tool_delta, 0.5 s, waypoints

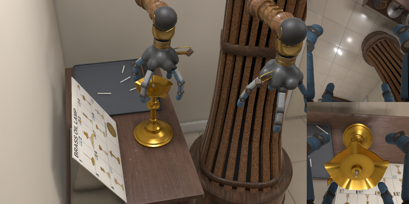R 10 886 1170, -9 100 -1, -52 -6 -85, 166, tips 0 -93 179, 92 0 179, 0 93 179, -93 0 178. L 403 845 1007, 0 100 0, -99 0 15, 195, tips 0 110 179, 110 0 179, 0 -110 179, -110 0 179. Base. Camera 1134, 0 63 77, 100 0 0

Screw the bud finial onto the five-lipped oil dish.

R497503454500500500501t500500500i500500500m500500500r500500500 L500500500500500500500 B500500500
